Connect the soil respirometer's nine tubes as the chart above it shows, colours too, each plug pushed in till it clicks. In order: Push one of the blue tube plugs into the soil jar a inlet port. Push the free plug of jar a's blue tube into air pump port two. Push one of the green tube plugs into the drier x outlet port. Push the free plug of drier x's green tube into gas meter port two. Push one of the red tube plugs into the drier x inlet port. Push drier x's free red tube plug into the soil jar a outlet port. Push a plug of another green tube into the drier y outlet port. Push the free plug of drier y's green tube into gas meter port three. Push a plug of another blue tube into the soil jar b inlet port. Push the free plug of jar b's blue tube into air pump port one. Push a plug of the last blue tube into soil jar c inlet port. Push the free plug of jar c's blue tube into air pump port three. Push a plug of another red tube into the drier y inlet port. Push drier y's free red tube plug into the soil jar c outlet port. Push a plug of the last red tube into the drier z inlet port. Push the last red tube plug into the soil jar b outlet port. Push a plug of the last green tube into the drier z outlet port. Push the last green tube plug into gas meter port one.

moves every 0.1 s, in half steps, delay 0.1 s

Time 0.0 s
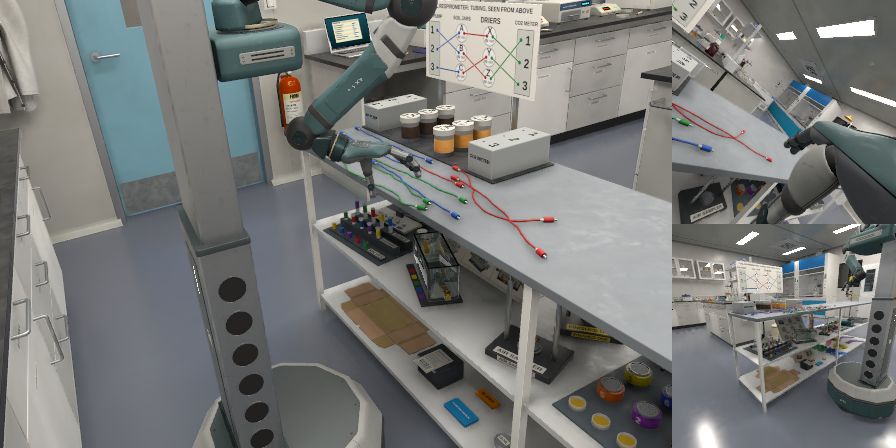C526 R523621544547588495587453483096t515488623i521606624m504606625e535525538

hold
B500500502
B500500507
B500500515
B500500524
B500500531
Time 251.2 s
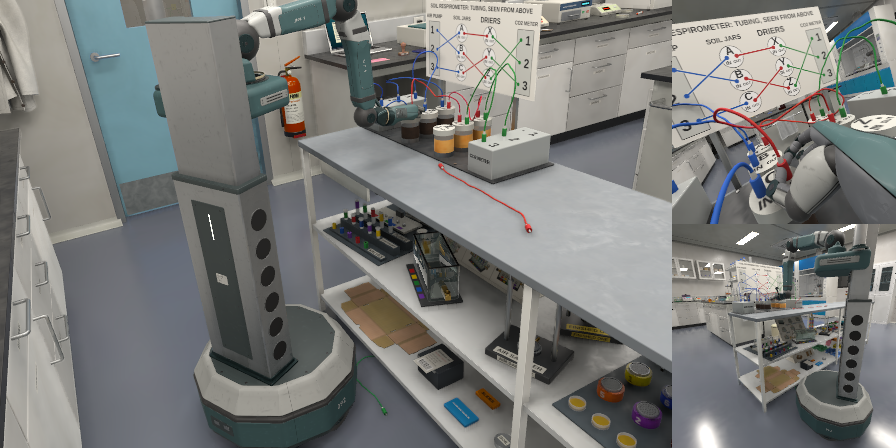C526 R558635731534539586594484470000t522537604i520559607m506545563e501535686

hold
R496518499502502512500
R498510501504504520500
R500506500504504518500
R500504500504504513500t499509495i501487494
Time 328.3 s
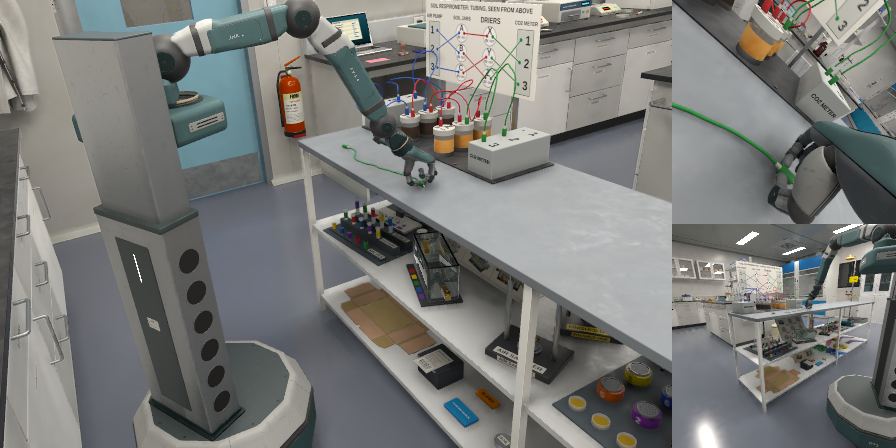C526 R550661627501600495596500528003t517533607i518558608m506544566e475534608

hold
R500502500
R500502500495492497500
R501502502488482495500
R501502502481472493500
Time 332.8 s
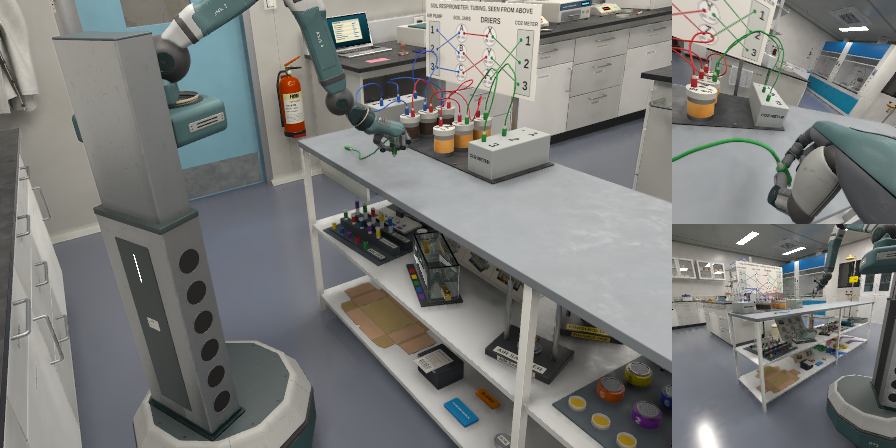C526 R532631626519592536597489476003t518534606i518557607m506545563e464505605

R482488502539528490500
R484490501537526490500
R485490500533522492500
R485492500529518493500
R488494502525514494500
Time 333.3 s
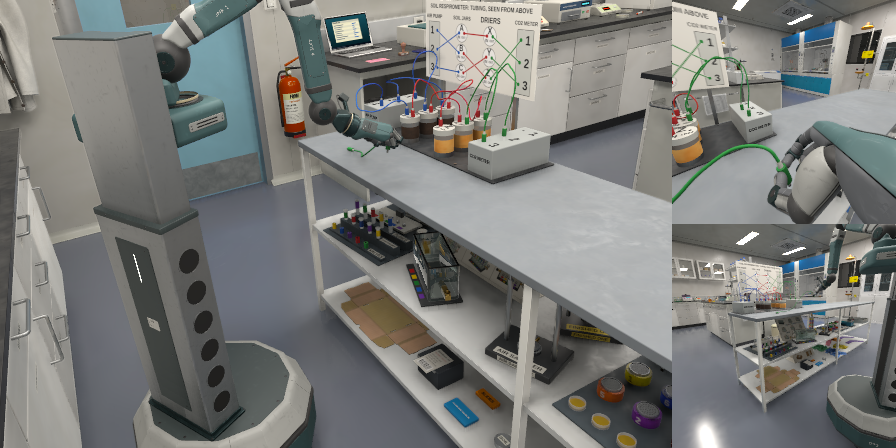C526 R528627627537573557587494451003t518534606i518557607m506545563e465506605

R490494503522512495500
R494494502516508497500
R494496500512506498500
hold
hold
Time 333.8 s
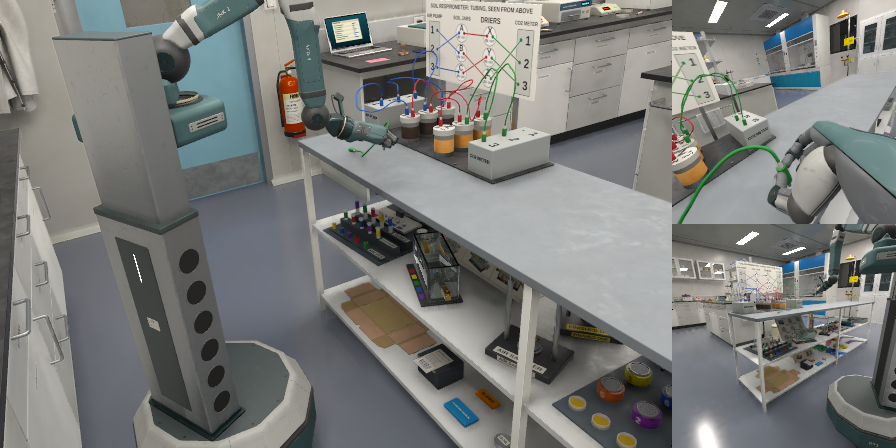C526 R526626628545562565582500443003t518534606i518557607m506545563e466508606

hold
B503500500
B512500500
B525500500
R504504505500500500500 B538500500
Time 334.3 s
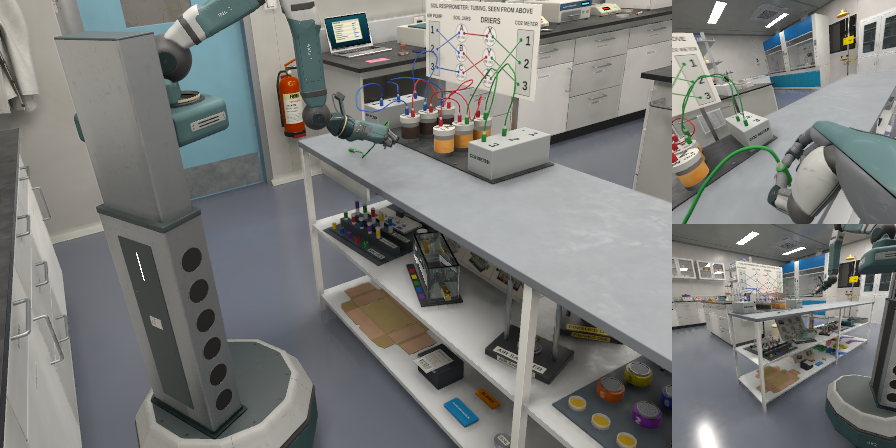C526 R527625630545562565582500443003t518534606i518557607m506545563e467508608

B548500500
B556500500
B561500500
R500500500 B563500500
B561500500
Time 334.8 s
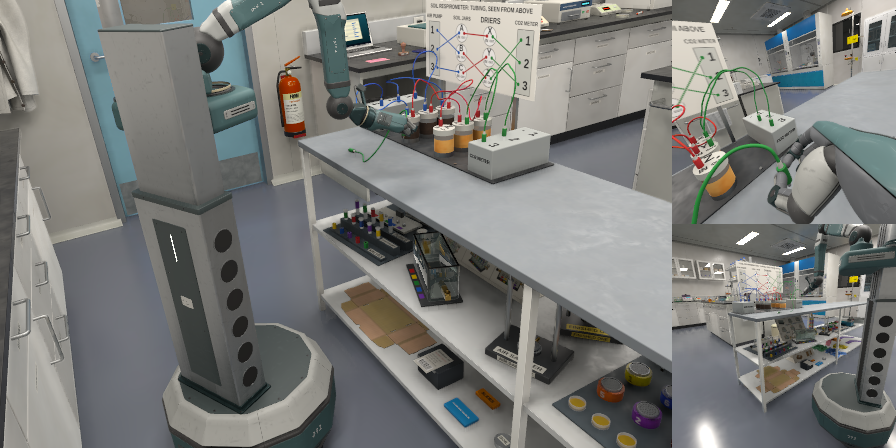C526 R544626654545562565582500443003t518534606i518557607m506545563e483509630

B557500500
B551500500
B541500499
B529500499
B516500500
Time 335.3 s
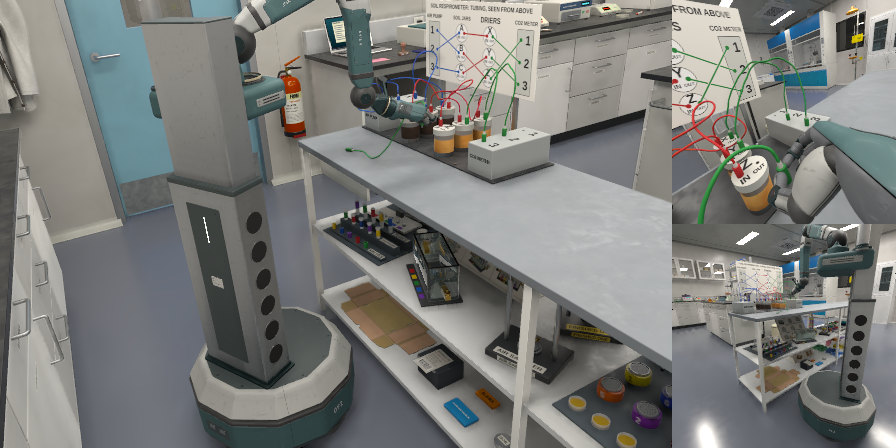C526 R561626677545562564582500443003t518534606i518557607m506545563e500509653

hold
hold
hold
hold
hold
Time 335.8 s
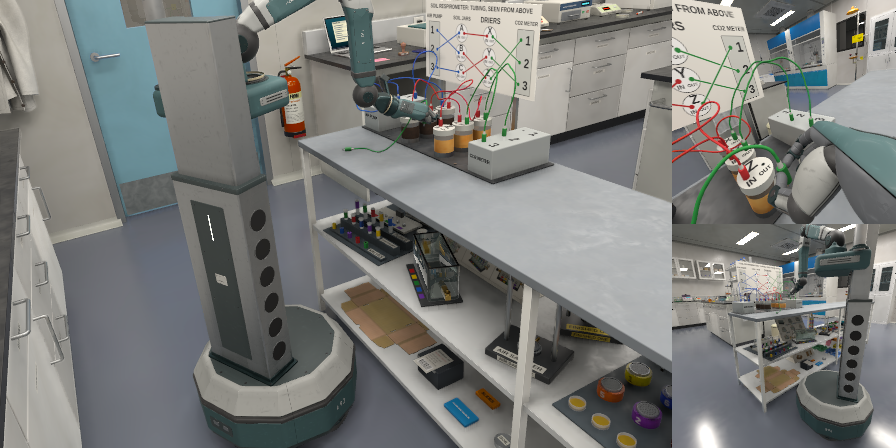C526 R562626678545562565582500443003t518534606i518557607m506545563e502509657

hold
hold
hold
hold
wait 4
R509500503503500497500
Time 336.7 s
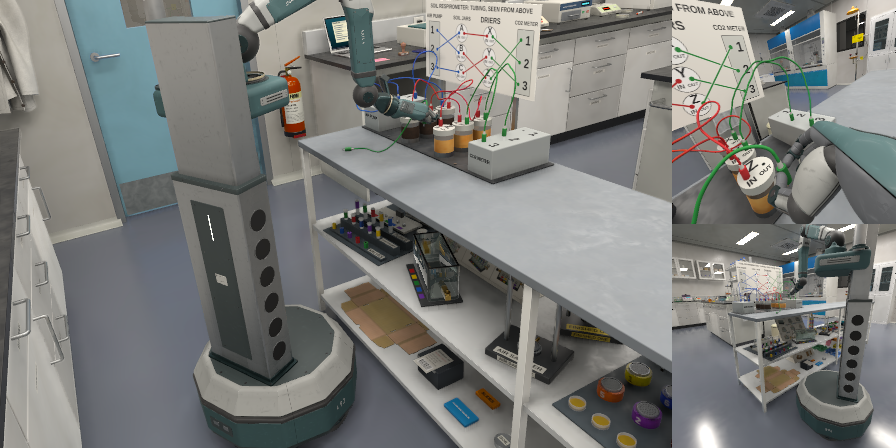C526 R562626678545562565582500443003t518534606i518557607m506545563e502509657

R521500508506502492500
R533500513509502489500
R541500516510502486500
R543502516510502486500
R540502515511502488500
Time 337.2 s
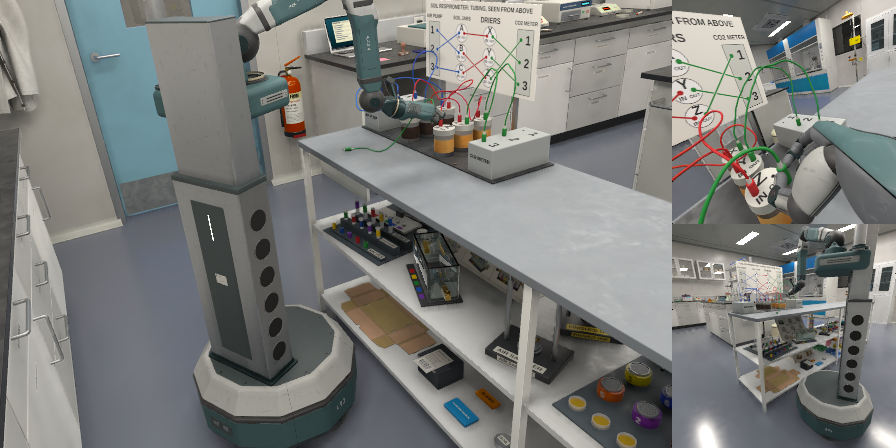C526 R570626682551553568581497442003t518534606i518557607m506545563e504514658

R535502512510502491500
R533504511508502491500
R526508511506500492500
R521510508505500494500
R516512505503500497500
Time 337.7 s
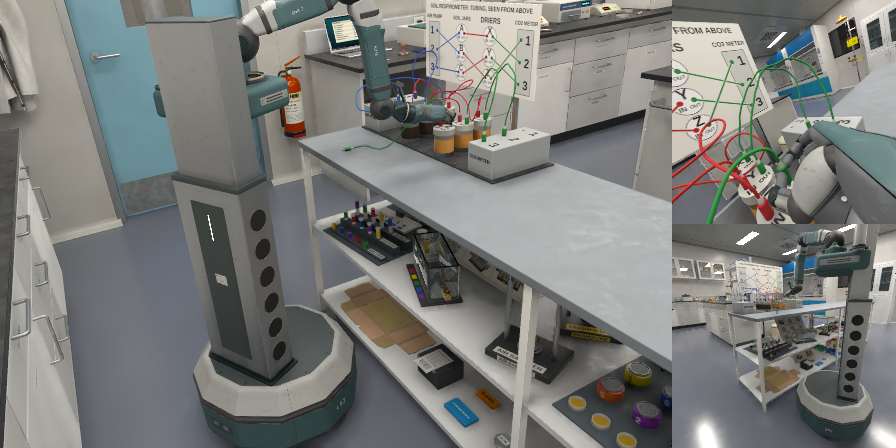C526 R579627685556543571580494441003t518534606i518557607m506545563e507522660

R512512505
R508510504
R505508503
hold
hold
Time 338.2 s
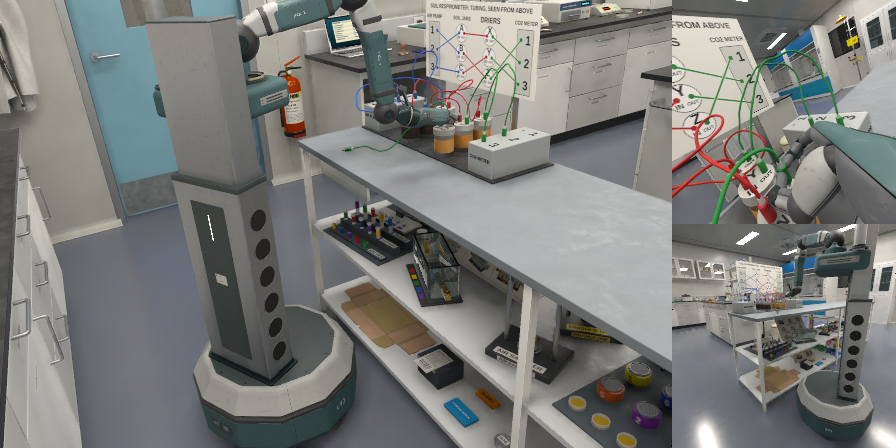C526 R581629686556542572580494441003t518534606i518557607m506545563e509526660

hold
hold
R500506500
R502510499498500501500
R502510499
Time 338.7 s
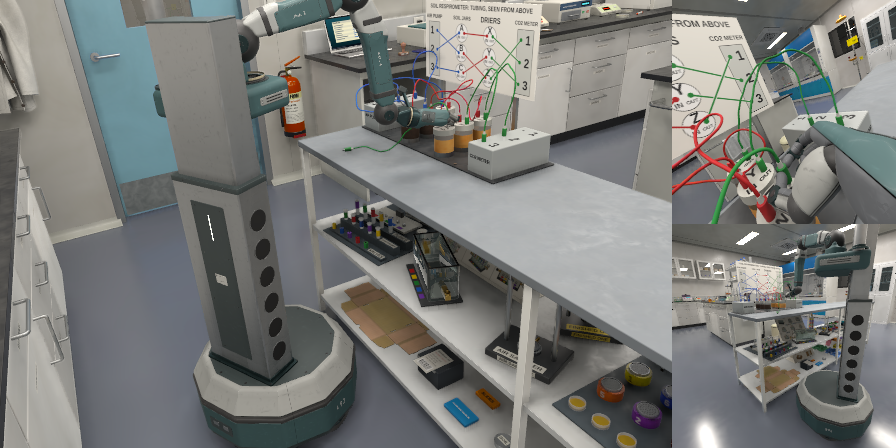C526 R581630686556542571580494441003t518534606i518557607m506545563e509527660

R500508500
R500508500
R500508500
R500510500t500508496i502492495
R498512501t500510496i502491495
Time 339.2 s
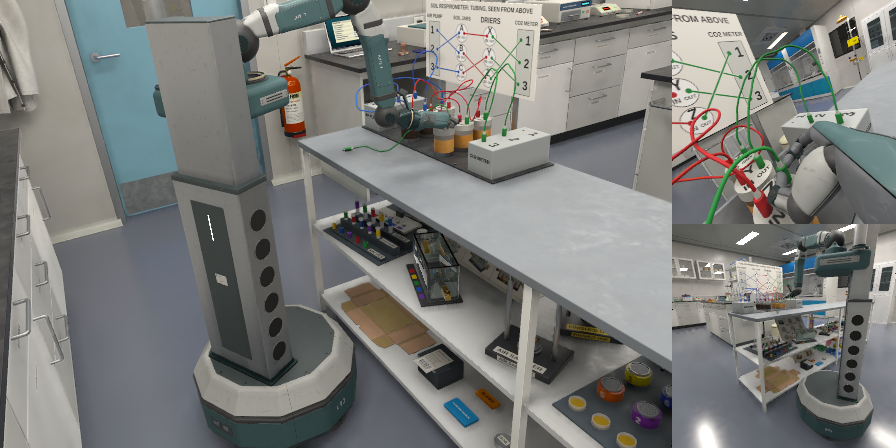C526 R582632686556542571580494441003t518534606i518557607m506545563e509529660

R498512501497500499500t500511495i502489494
R498512501497498497500t500513493i502488493
R498514501497498497500t500514493i503487492
R497516503497498497500t500516492i503485491
R497520503494498495500m500500499
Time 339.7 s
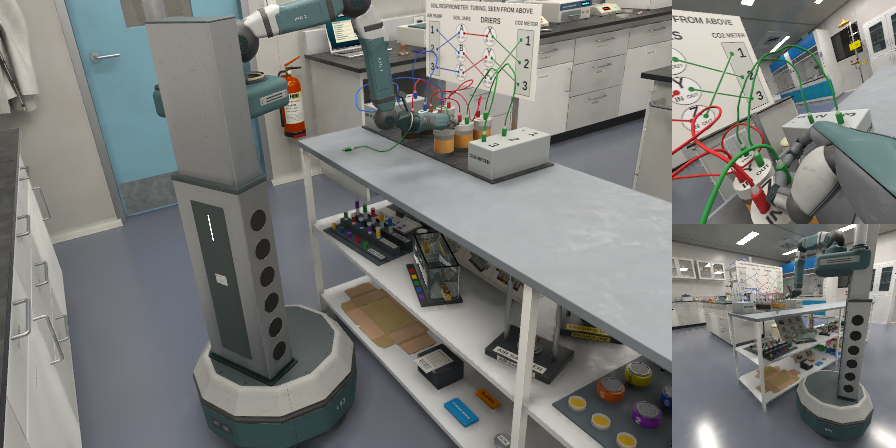C526 R581633686557542571581490442002t519534606i518557607m506545563e510531660

R494522502494498495500
R496520501494498494500
R497522503496498495500
R495526504497498497500
R495528504497498499500
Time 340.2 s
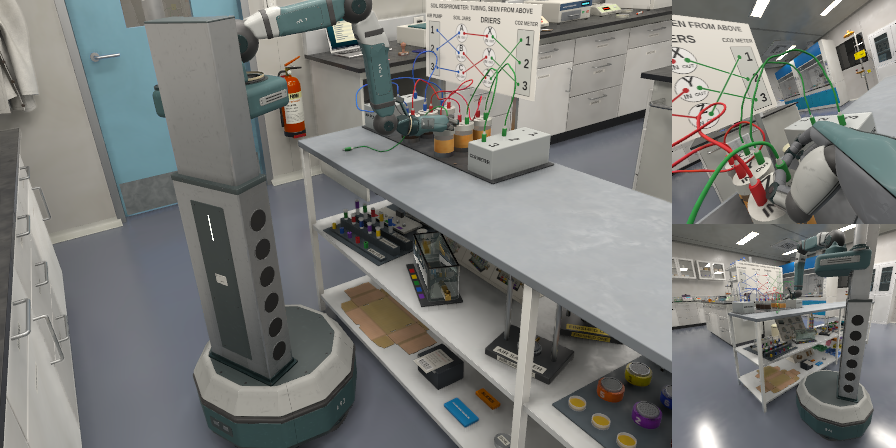C526 R581635687558541570581483443001t521536606i519558607m506545562e510534661

hold
R494524502499500503500
hold
R496524501
hold
R498516501505502509500
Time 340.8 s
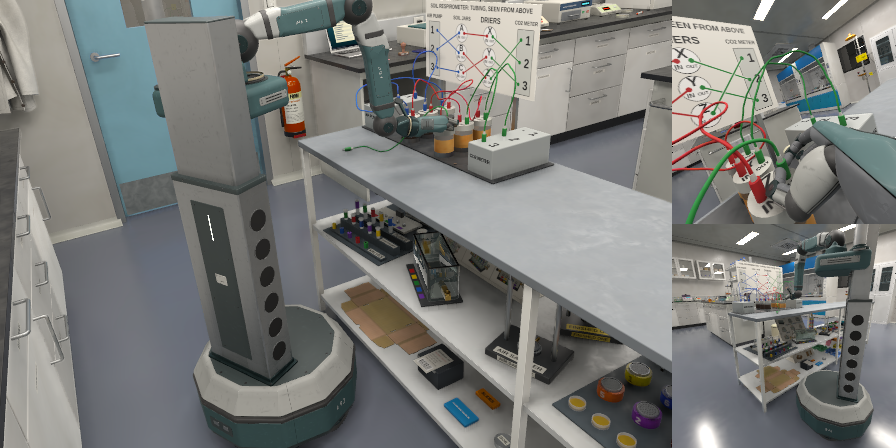C526 R581635687558541570581481444000t522537605i519559607m506545562e511535661

R500508500510504518500
R500504500509504516500
R500502500507504510500t499510494i501488494
R500502500504502507500t500504498i500495498
Rt502499500i501501500
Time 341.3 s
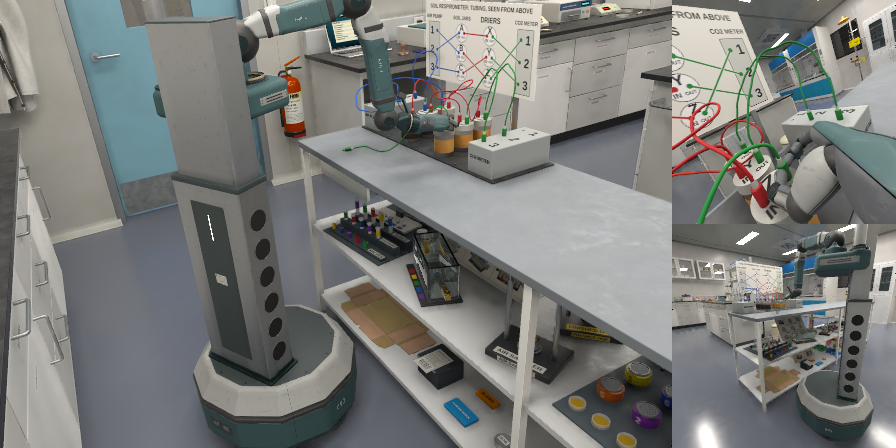C526 R581635687556543571581493441001t519536606i518559608m506545562e510531661

R500504500t502497501i500503500
Rt501496500i500504500
hold
Rt500498500
Rt499498500i500502500m500499505
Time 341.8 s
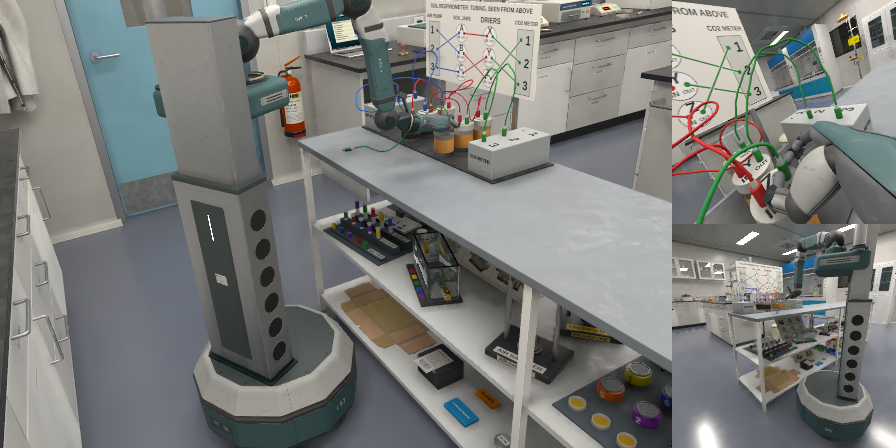C526 R581635687555543571581494441007t521532606i519563607m506545562e510531661

R499500498t498498500m500498507
R490494488500502500500t497498500i499501500m500498508
R480486477500504500500m500500506
R465478469500504500500m500501505
R447472466496504499500t499500501
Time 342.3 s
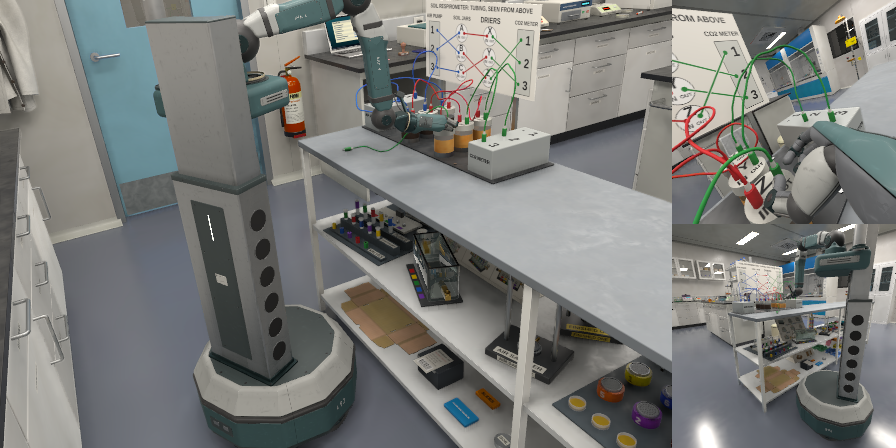C526 R578633683557543570580494440009t518529606i518564607m506543572e510529659

R428468472481496500500m500500502
R417466484465488501500
R418470499456482499500
R426478511456478499500
R433486521456474499500
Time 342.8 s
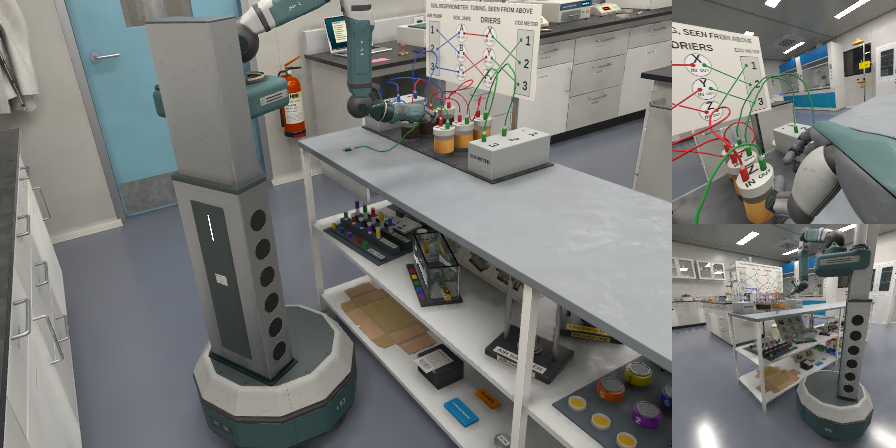C526 R558625678551561561584479450010t518529607i518564607m506543574e505515657

R440492529456472499500
R444496536458470499500
R448500540460470498500
R450502541461468498500
R453502542461468498500
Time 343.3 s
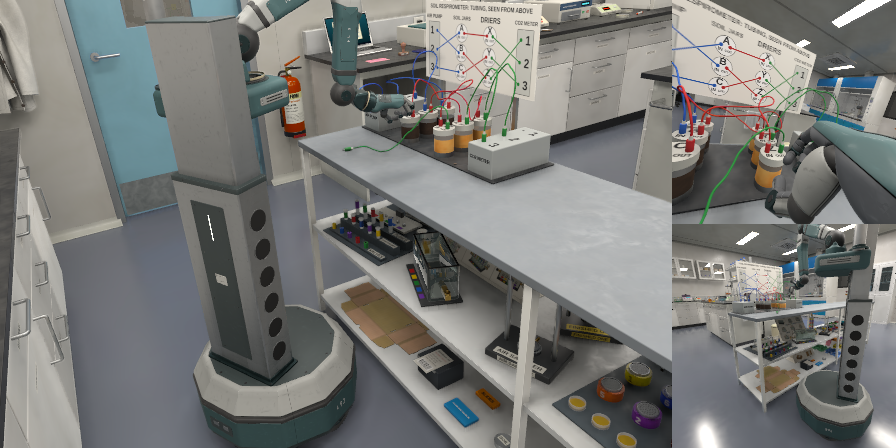C526 R542625685538581544592464486010t518529607i518564607m506543574e499506663

R453502544463466495500
R455504544463464495500
R455506544465464494500
R458504545466464492500
R455506544466464492500
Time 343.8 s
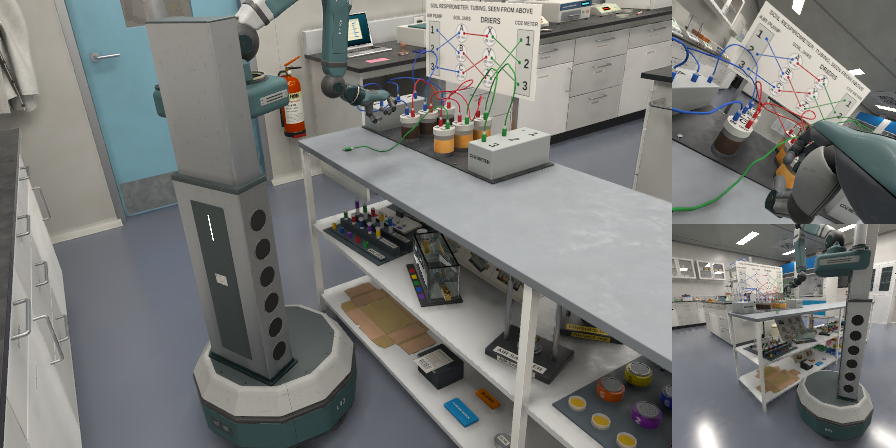C526 R529626695532592524587461529010t518529607i518564607m506543574e493501671

R457508543468462491500
R457510543468462491500
R457512543468462491500
R456514541469462489500
R458518540471460488500
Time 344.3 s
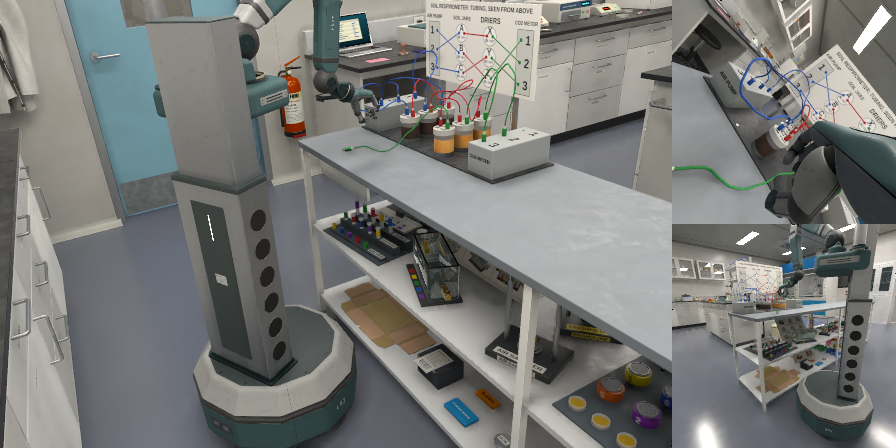C526 R518629705535593507566470568010t518529607i518564607m506543574e486499680

R458524540471460488500
R460528538473460488500
R459536536472460486500
R460546534475462487500
R465550530477466488500
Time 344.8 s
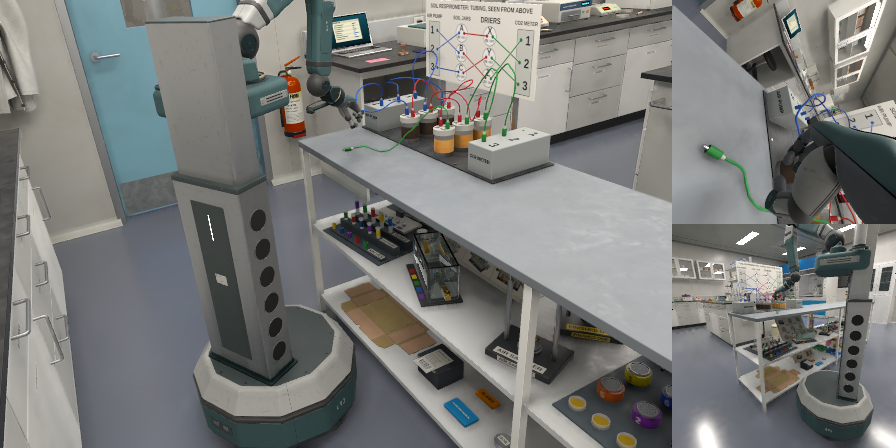C526 R508637715547588497532486593010t518529607i518564607m506543574e482503690

R469550527479468488500
R475546520484474490500
R480542515489480493500
R487536511492488496500
R494530506497494497500
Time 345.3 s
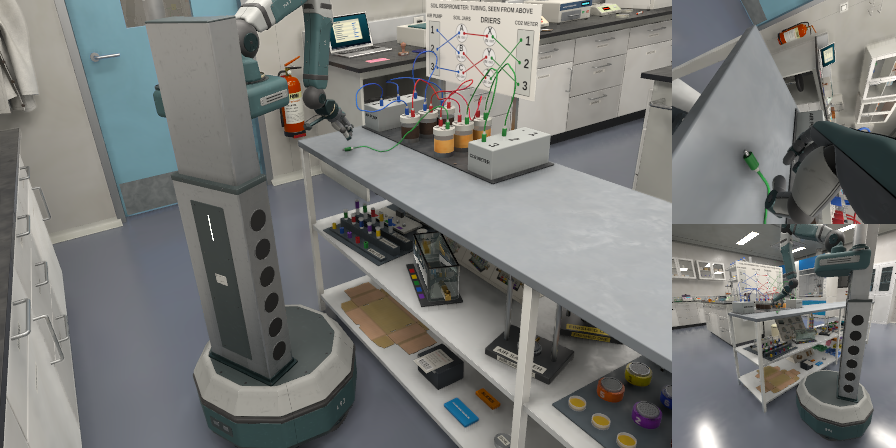C526 R502649720556583496508499600010t518529607i518564607m506543574e480515700

R497524503
R499518503500500500500
hold
R497502499
hold
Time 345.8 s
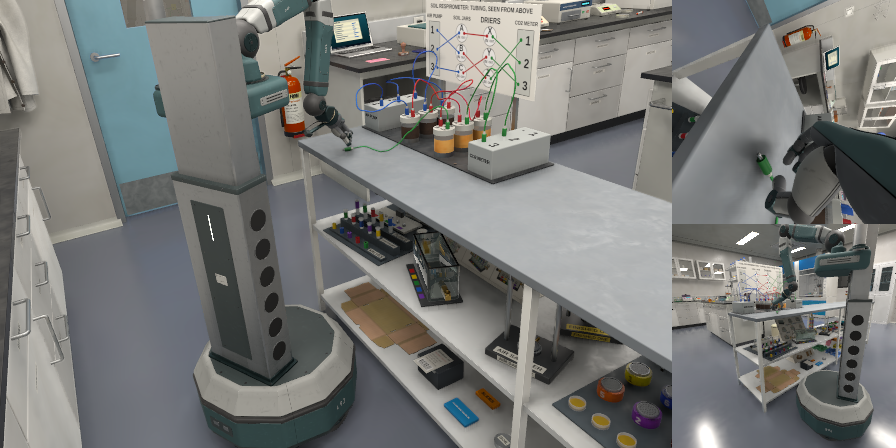C526 R501654721557582497506500600010t518529607i518564607m506543574e481521703

hold
R500510500
R500518500
R503520501
R501520502
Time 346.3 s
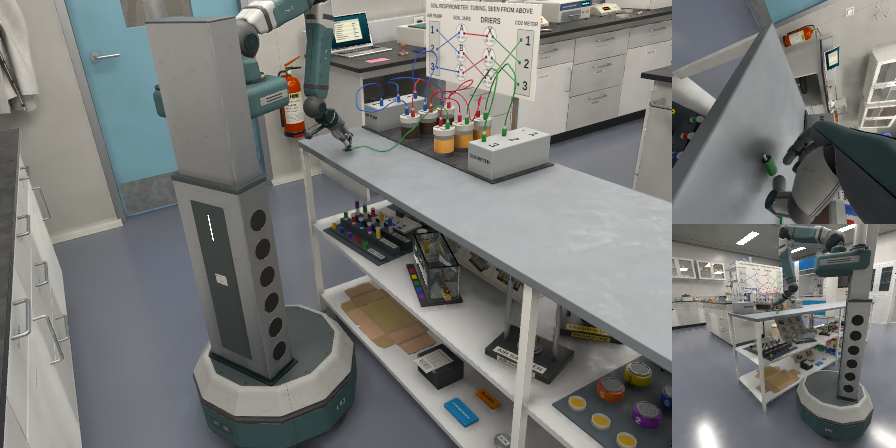C526 R501656720557582497506500600010t518529607i518564607m506543574e482523703

R500518500
R500516500
R500512500
R500508500t500505500i500495501
hold
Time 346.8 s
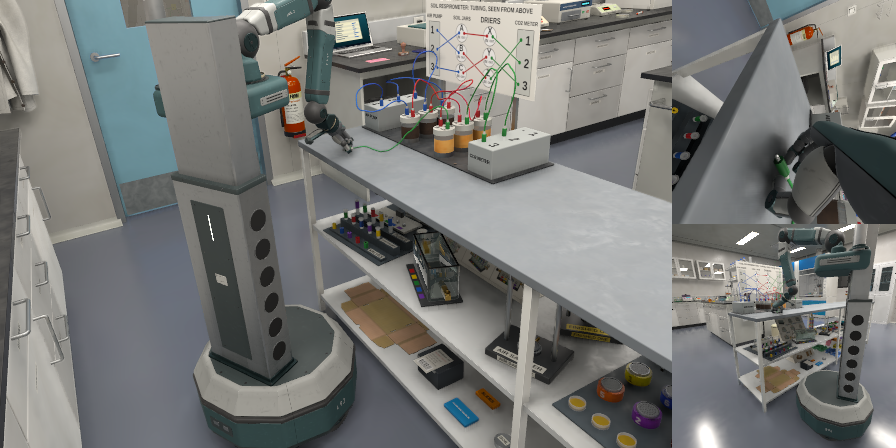C526 R501661721557582497506500600009t517529607i518564608m506543574e483528704

Ri501495500
Ri500496500
R499504498t500497499i500499499
Rt500499499i500498499m500500498
R499504498499502503500m500500497
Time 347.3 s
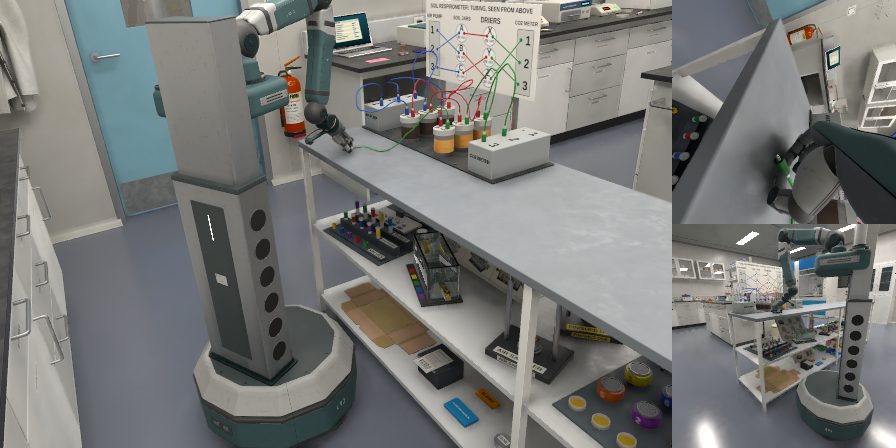C526 R501661721557582497506500600004t517532606i518560608m506543574e483528705

R499502498499508511500i500498499m500500497
R499504498502516518500t500501500i500497500m500500497
R501504497505524528500m500500497
R501504497506532532500t501501500m500500497
R501504497508536533500t501502499
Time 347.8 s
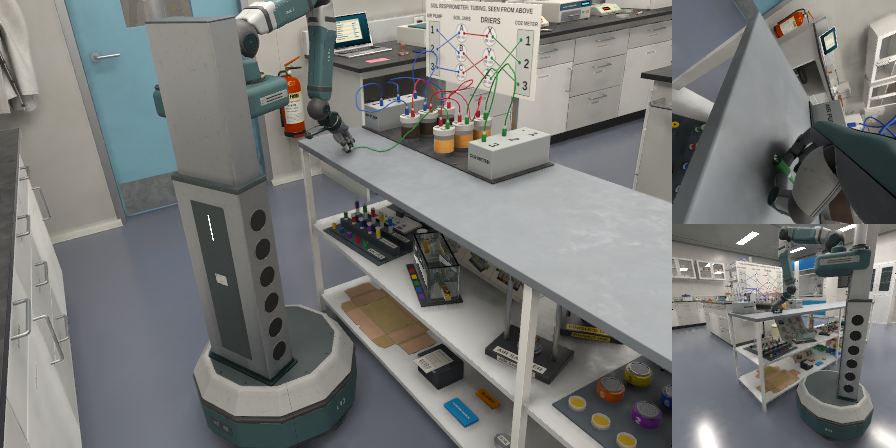C526 R501661720542590492521499598003t517533606i518558607m507544569e483525703

R501504497510538532500
R501504497512540530500
R501504497513540527500
R503504497515540527500
R503504497516542524500
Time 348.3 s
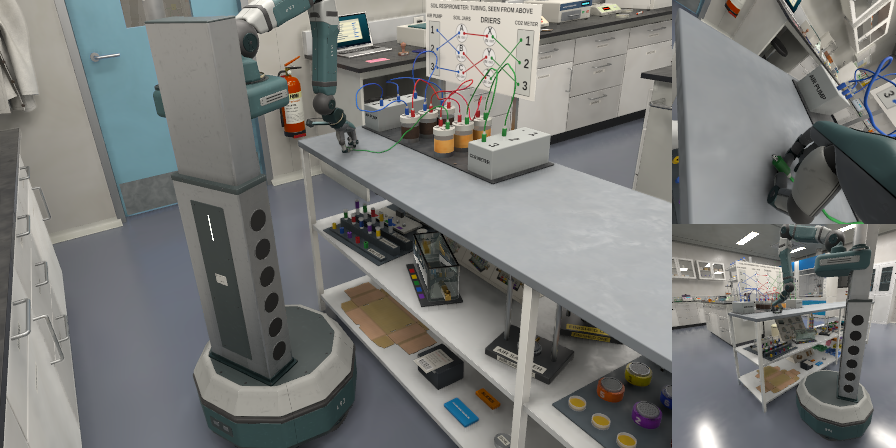C526 R500662720512599493554500584002t518533606i518558607m507543568e484521701

R503502497520542523500
R501502497519542521500
R501502496521542521500
R501502496524542517500
R499502498526540517500
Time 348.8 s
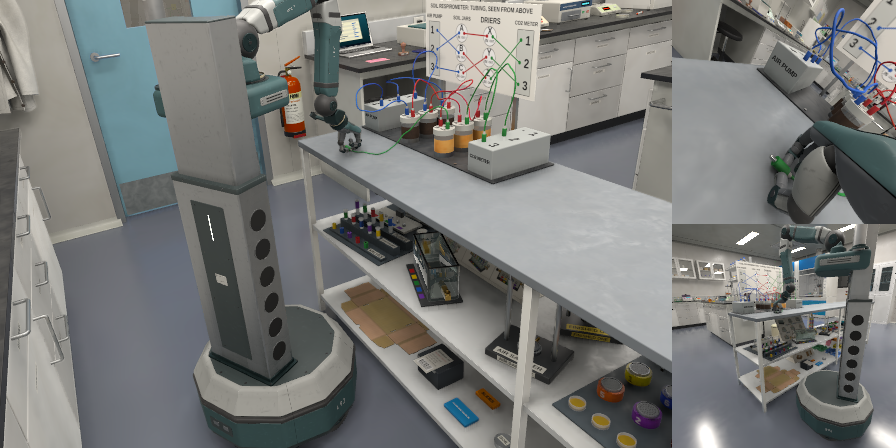C526 R499662721493599511582500558002t518534606i518558608m507543568e486522699

R499502498528538514500
R499502498530538514500
R499504498533536513500
R499504498535536510500
R499504496536532508500
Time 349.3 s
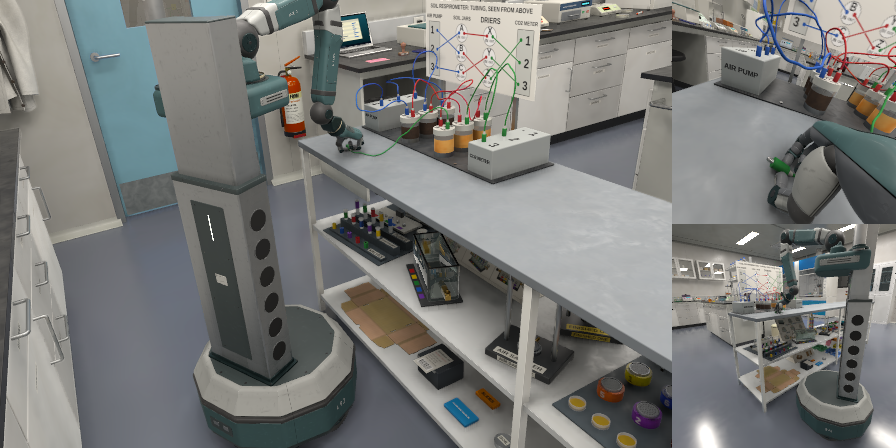C526 R499662722490590542597500525002t518534606i518558608m507543568e488528699

R497504499537530505500
R497504499539526504500
R497504499534520502500
R500504500528514502500
R500502500515508502500
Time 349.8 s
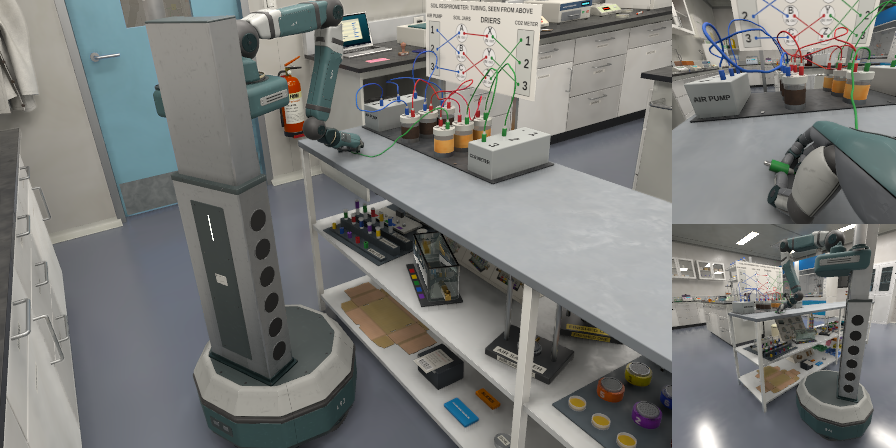C526 R499661722499571570600500502002t518534606i518558608m507543568e490541701

Ri500497499
hold
hold
hold
hold
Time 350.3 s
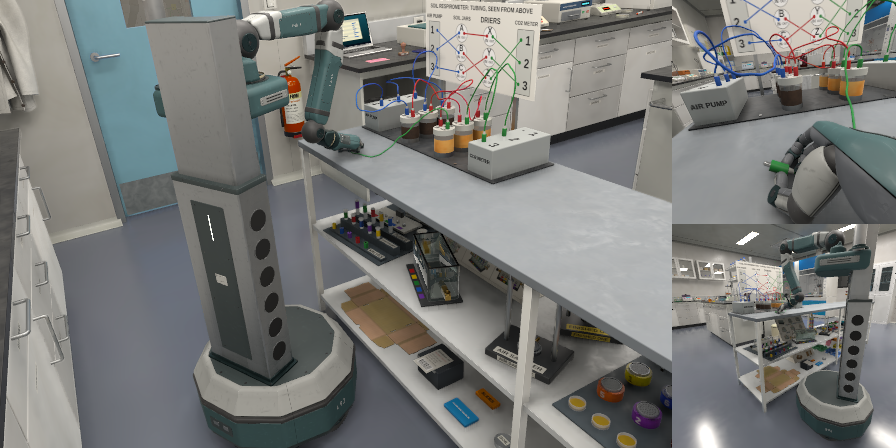C526 R499661722500568573600500500002t518534606i518558608m507543568e490544701

hold
R500500500t500503499i501495498
R500494500t501508497i502491496
R500484500t502513493i503486492m500501498
R500474500t501509496i501490495m500500497
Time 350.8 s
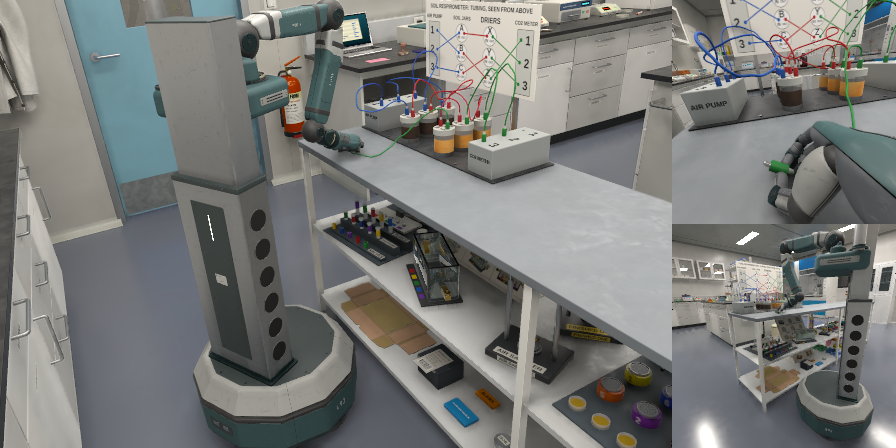C526 R499660722500569573600500500001t517534606i519557608m507543568e490543701

R505458496496498495500t501507497i501493497m500500497
R515440487489496491500m500500497
R528426476479494486500m500501498
R538420467471490480500
R544418461465486475500
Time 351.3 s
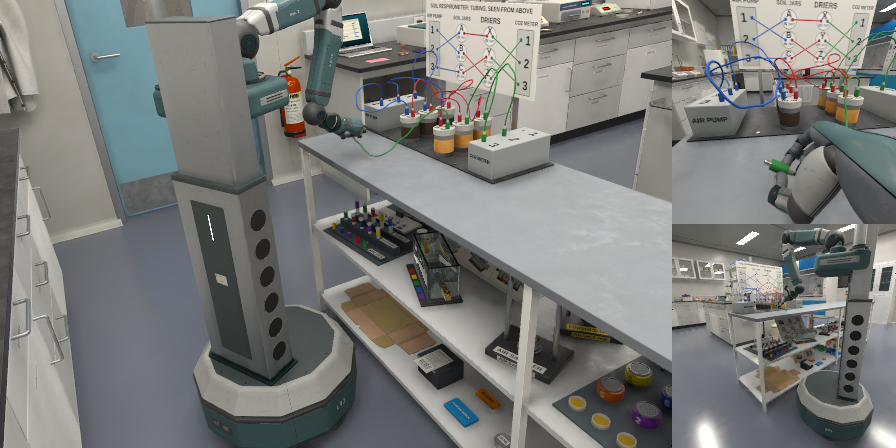C526 R503646718504576565600492504002t518534606i518557608m507544563e491528696

R547418458463484476500
R549418457461484477500
R551420457459482477500
R551422457458482480500
R551422455458480480500
